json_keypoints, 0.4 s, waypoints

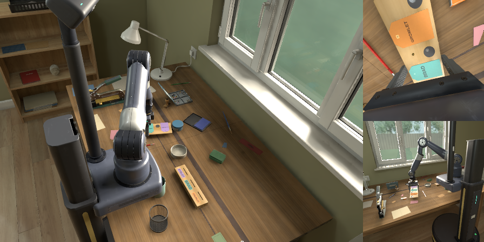R 276 411 784, 0 -1 -100, 31 95 -1, 91. Base. Camera -136 -744 1929, 37 65 -66, 89 -45 5
{"arm": {"points": [276.5, 411.6, 904.0, 259.3, 357.9, 784.4, 293.4, 463.7, 783.6]}, "base": [0.0, 0.0, 0.000]}

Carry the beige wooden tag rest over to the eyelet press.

{"arm": {"points": [269.2, 414.7, 890.6, 253.5, 365.8, 770.9, 284.5, 462.1, 770.2]}, "base": [0.1, 0.0, 0.000]}
